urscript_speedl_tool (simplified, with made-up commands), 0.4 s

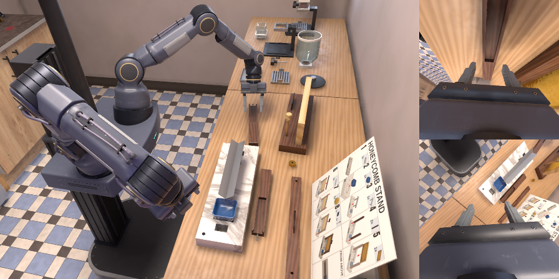R -105 642 501, 11 88 46, 73 -39 56, 70. L 140 908 1218, -4 88 -48, 100 0 -9, 60. Base. Camera 981, -4 66 75, 100 6 0

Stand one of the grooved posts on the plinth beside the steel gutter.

right: speedl(in_tool([0.000, 0.000, 0.000, 0.00, 0.00, 0.00]), a=5)
right: rq_move(93)
left: speedl(in_tool([-0.001, 0.001, 0.074, 0.01, 0.00, 0.02]), a=5)
left: rq_move(115)
set_base([0.000, 0.000, 0.000])
